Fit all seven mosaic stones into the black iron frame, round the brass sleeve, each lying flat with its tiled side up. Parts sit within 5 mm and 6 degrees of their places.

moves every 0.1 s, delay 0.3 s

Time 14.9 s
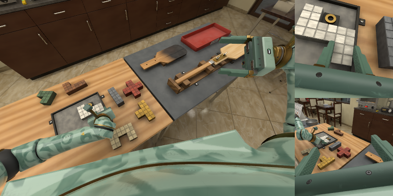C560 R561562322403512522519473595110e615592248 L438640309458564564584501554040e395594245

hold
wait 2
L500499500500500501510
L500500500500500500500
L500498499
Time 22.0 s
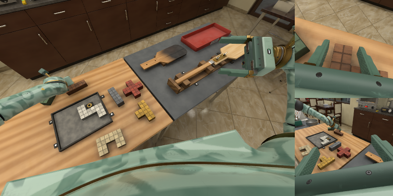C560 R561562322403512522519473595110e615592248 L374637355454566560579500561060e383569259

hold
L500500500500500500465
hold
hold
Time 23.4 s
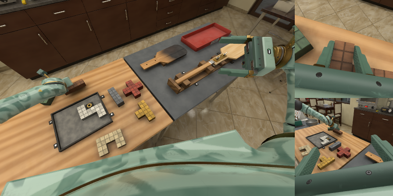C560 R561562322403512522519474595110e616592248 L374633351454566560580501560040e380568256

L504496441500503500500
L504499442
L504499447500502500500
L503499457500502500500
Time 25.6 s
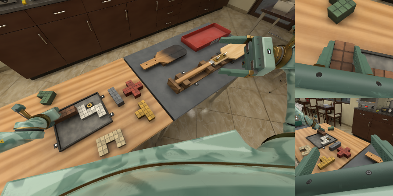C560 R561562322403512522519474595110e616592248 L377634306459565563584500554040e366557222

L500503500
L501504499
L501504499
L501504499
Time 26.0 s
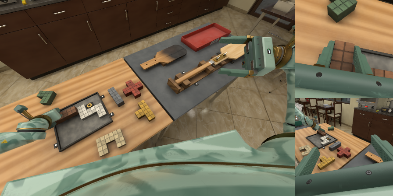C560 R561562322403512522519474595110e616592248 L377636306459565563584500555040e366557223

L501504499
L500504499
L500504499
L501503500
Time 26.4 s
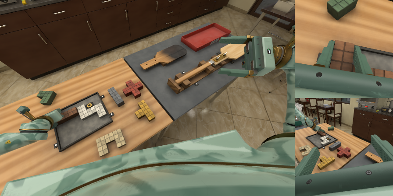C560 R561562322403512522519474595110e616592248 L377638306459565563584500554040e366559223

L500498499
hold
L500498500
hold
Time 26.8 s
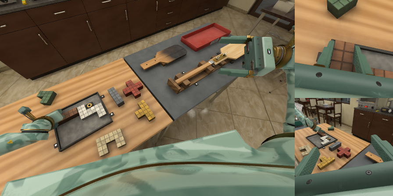C560 R561562322403512522519473595110e615592248 L377639306459566563584500554040e366559224

hold
hold
L500499500500500500510
L500498500
L500492500
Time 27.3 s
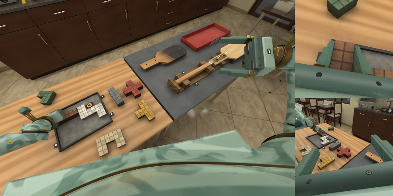C560 R561562322403512522519474595110e616592248 L377639306459566563584500554040e367559224

L499485501
L495479505500503500500
L490477511500507500518
L480483521499513500500
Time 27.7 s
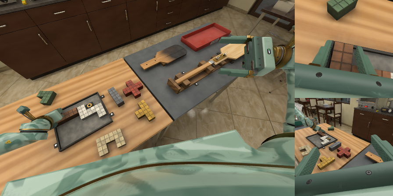C560 R561562322403512522519473595110e615592248 L377635307459565564584500554050e366557223

L471493529499518500532
L464498537499523499500
L462500538499525499504
L471499530500520500500
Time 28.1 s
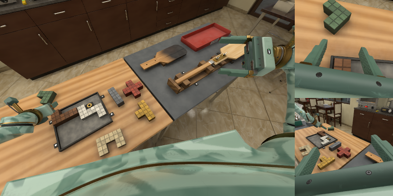C560 R561562322403512522519473595110e615592248 L371629313468566568591500542083e365553221

L480498521501513500500
L487500515501510499500
L487500514501509500500
L484499515500509501500
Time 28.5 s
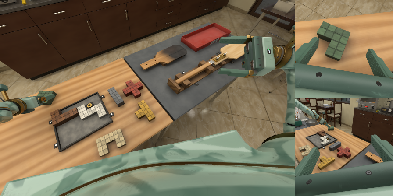C560 R561562322403512523519474595110e616592248 L357629328492566574599500511102e365550228

L483500513500508501500
L487502510500507501500e508498526
L494508503e505507512
L499509499499501500500e502508503
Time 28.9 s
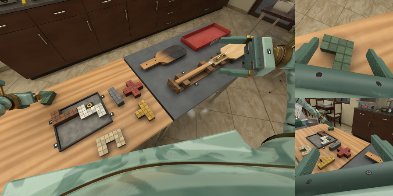C560 R561562322403512523519474595110e615592248 L351629335502565576600500498102e368542243

L500505499
hold
hold
hold
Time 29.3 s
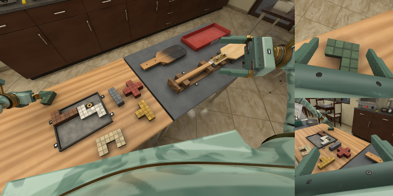C560 R561562322403512522519473595110e616592248 L350631336504566575600500495102e369545247

L501503500
L501507501500499500500
L501511501
L501513500e502515499
L501511500e502514498
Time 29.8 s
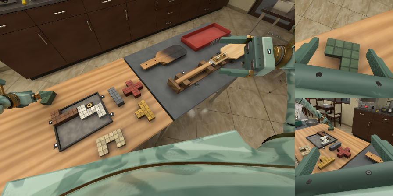C560 R561562322403512522519473595110e615592248 L350633336504566575600500495102e369546247

L499508499e501510499
L500504500
hold
hold
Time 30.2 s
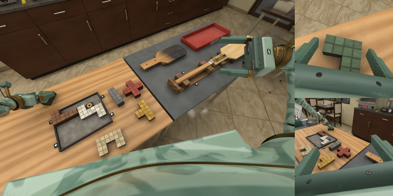C560 R561562322403512522519473595110e615592248 L350638336503566575600500496102e370552247

L500500499500500500465
hold
hold
hold
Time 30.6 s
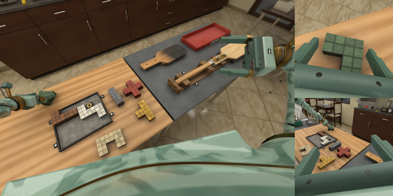C560 R561562322403512522519473595110e616592248 L350638336503566575600500496102e370552247

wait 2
L502492500
L504484501500499500500
L511473503500496500500
L521469503501494500500
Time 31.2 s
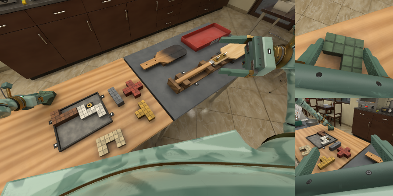C560 R561562322403512522519473595110e616592248 L350638336503566575600500496082e370552247

L535472504501492500500
L545479504500489499500
L550488503500487499500
L553494501501486500500
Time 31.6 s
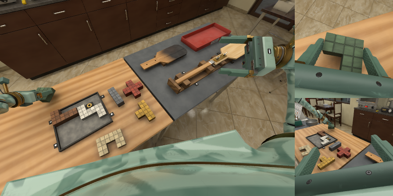C560 R561562322403512522519474595110e616592248 L355629337499566575600501501082e367545242

L556497499502486501500
L556497497501486500500
L557498493501486500500
L556499490501486500500
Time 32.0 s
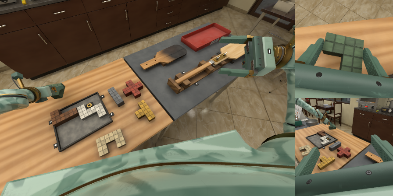C560 R561562322403512522519474595110e616592248 L375624337485567573598500519082e367550237

L556499488501487500500
L551499488500488500500e523522531
L542500488500490500500e522519526
L530501490500493500500
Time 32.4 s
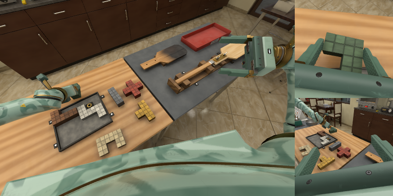C560 R561562322403512522519474595110e616592248 L402623334468566569591500542082e374561249

L518504494500496500500
L508509497500498500500
L502512499
L500512499
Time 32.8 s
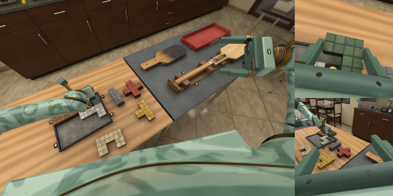C560 R561562322403512522519474595110e615592248 L417624329460566564585500553082e380567256

L500507499
hold
hold
L500499500
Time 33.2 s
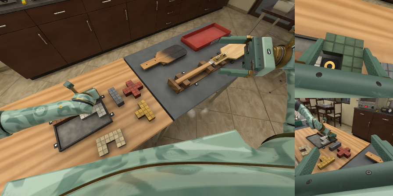C560 R561562322403512522519474595110e615592248 L419629329459566563584500554082e383570257

hold
L500500499
L500500498
L499502498
L500503499
L500504500
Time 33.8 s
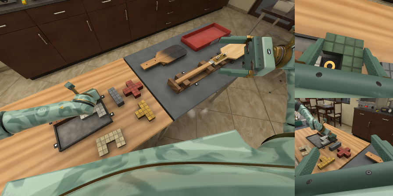C560 R561562322403512522519474595110e615592248 L419630329459566563584500554082e383571257

L500504500
L500504499
L501504499
L501504499
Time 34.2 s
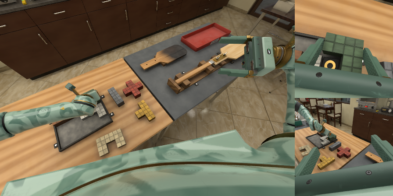C560 R561562322403512522519474595110e615592248 L419631329459566563584500554082e383571257

L500504499
L500503499
L500503500
L500504500
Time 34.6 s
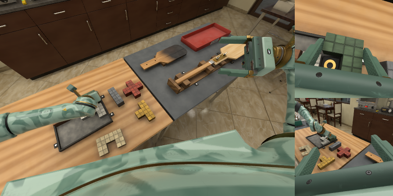C560 R561562322403512522519474595110e615592248 L419634328459566563584500554082e384572257

L500504500
L501504499
L500503499
L500504499
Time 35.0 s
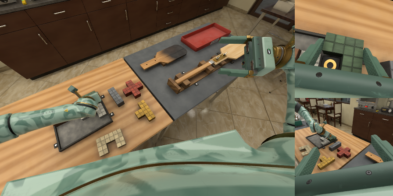C560 R561562322403512522519474595110e615592248 L419636329459566563584500554082e384573257

L500504499
L500499499
hold
hold
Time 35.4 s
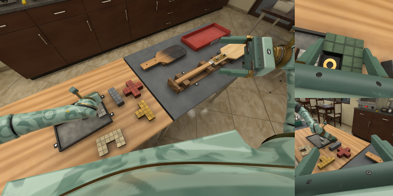C560 R561562322403512522519473595110e615592248 L419638329459566563584500554082e385574258

hold
hold
hold
L500499500500500500510
L500498500
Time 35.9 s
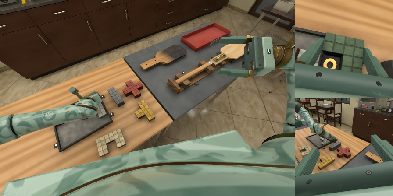C560 R561562322403512522519474595110e615592248 L419638328459566563584500554082e385574257

L501493500
L502486499
L509480499499499499500
L518479499498499499487
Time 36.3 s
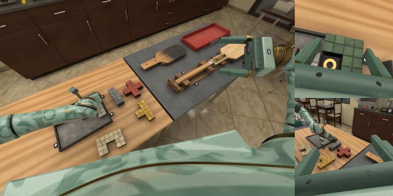C560 R561562322403512522519473595110e615592248 L419636329459566563584500554092e384573257

L531485499497498498500
L543493499496498497477
L552499498495498497500e535517525
L557501498494497496500e542518526
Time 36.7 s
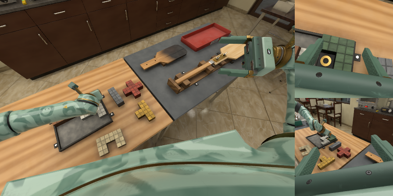C560 R561562322403512522519473595110e615592248 L424629328459567562584500555079e385573259

L553501498495497496500e542516521
L546500498496498497500
L534501498497498498500
L521503498498499498500
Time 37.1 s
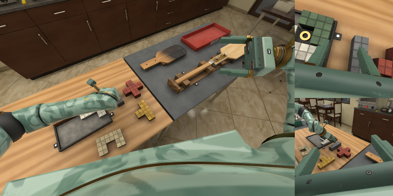C560 R561562322403512523519474595110e615592248 L446629327461574555581500558060e399579268

L510504499
L503504500
L500503500
hold
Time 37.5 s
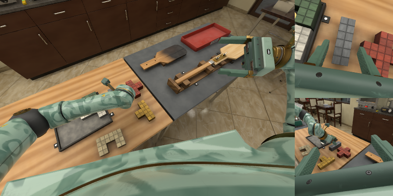C560 R561562322403512522519474595110e615592248 L459630326462578551580500560060e412584273

L500500499
hold
hold
L500503500
L499507500
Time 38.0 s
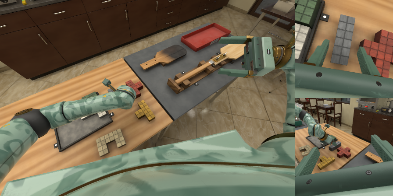C560 R561562322403512522519474595110e615592248 L459631326462578551580500560060e412584273

L499512499
L499514499
L500512499
L500509499
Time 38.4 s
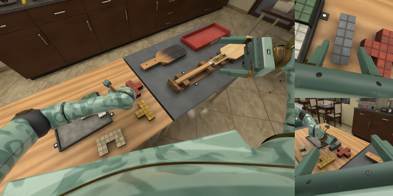C560 R561562323403512522519474595110e615592248 L459634326462578551580500560060e412585273

L500505500
hold
hold
L500499500500501500464
